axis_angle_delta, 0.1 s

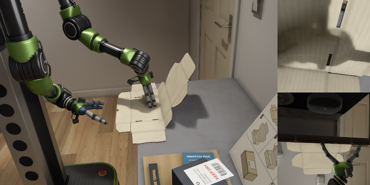R 260 -35 790, 88 14 -46, -21 97 -12, 126, tips 0 -95 133, 12 93 134, -12 93 134. L 476 92 783, 18 0 -98, -7 100 -1, 126, tips 0 95 132, 12 -94 133, -12 -93 134. Base. Camera 454 -1041 1423, -3 88 -47, 100 -2 -9

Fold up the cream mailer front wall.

right position: 0.4 0.0 -4.1; rotation: -0.50 0.85 -0.18 0.4; index: 0.0 0.0 0.0; middle: 0.0 0.0 0.0
left position: -0.1 0.2 -1.0; rotation: -0.64 0.77 0.07 0.2; thumb: 0.0 -0.4 0.3; index: 0.0 0.5 0.3; middle: 0.0 0.1 0.1
base: 0.0 0.0 0.0
